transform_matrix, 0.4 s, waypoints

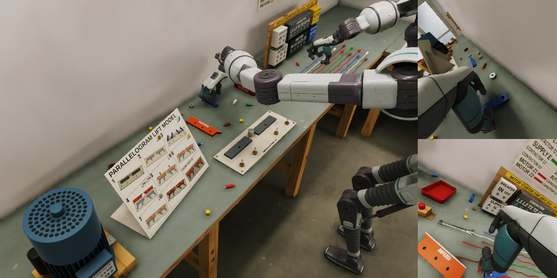R 579 -330 153, 0 1 -100, 98 -22 0, 25, tips 24 27 133, 25 90 135, 9 55 93. L 926 185 30, 0 0 -100, -15 -99 0, 22, tips 25 -29 133, 25 -88 135, 9 -55 93. Base. Camera -5 1363 1085, 47 -58 -67, -78 -63 0
right matrix: 0.221 0.975 0.002 0.579 0.975 -0.221 0.011 -0.330 0.011 -0.001 -1.000 0.153; gripper: 0.025; thumb: 0.024 0.027 0.133; index: 0.025 0.090 0.135; middle: 0.009 0.055 0.093
left matrix: 0.988 -0.155 0.001 0.926 -0.155 -0.988 -0.003 0.185 0.001 0.003 -1.000 0.030; gripper: 0.022; thumb: 0.025 -0.029 0.133; index: 0.025 -0.088 0.135; middle: 0.009 -0.055 0.093
base: 0.000 0.000 0.000

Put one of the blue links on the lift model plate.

right matrix: 0.221 0.975 0.002 0.580 0.975 -0.221 0.011 -0.330 0.011 -0.001 -1.000 0.153; thumb: 0.024 0.026 0.133; middle: 0.009 0.054 0.092
left matrix: 0.988 -0.155 0.001 0.925 -0.155 -0.988 -0.003 0.186 0.002 0.003 -1.000 -0.003; thumb: 0.024 -0.029 0.133; index: 0.025 -0.087 0.135
